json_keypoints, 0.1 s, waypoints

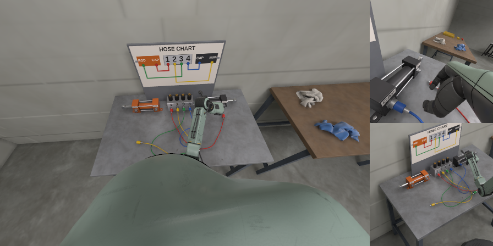R 564 -427 96, 32 -11 -94, -25 -97 3, 18, tips 20 30 148, 20 83 150, 8 52 89, -13 49 80. Base. Head -20 57. Camera 95 -23 831, 51 -19 -84, -35 -94 0
{"arm": {"points": [525.1, -413.8, 208.4, 568.7, -408.6, 95.1, 559.3, -445.9, 96.3], "thumb": [19.7, 30.1, 148.1], "index": [20.1, 83.4, 149.7], "middle": [8.2, 52.0, 89.1], "ring": [-13.3, 48.6, 79.7]}, "base": [0.0, 0.0, 0.000], "head": [-0.354, 1.002]}

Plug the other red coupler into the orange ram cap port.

{"arm": {"points": [489.5, -461.4, 202.6, 533.3, -454.4, 89.5, 523.1, -490.5, 89.6], "thumb": [19.9, 30.3, 148.1], "index": [20.0, 82.8, 149.8], "middle": [8.1, 52.5, 88.6], "ring": [-13.3, 48.6, 79.0]}}
